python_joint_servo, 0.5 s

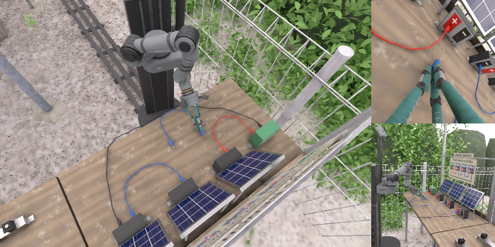R joints 60 -115 57 135 60 -70 120, 504 93 36, 76 10 -64, 63 9 77, 10. Torso joints 797. Base. Camera 964 -211 1093, -43 20 -88, 34 94 4
arm.servo_j([1.055, -2.009, 0.997, 2.363, 1.046, -1.214, 2.088])
arm.gripper.move(0.010)
torso.move(0.797)
base.move(0.000, 0.000, 0.000)

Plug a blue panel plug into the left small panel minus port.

arm.servo_j([0.985, -1.611, 0.932, 2.214, 0.668, -1.030, 1.849])
arm.gripper.move(0.000)
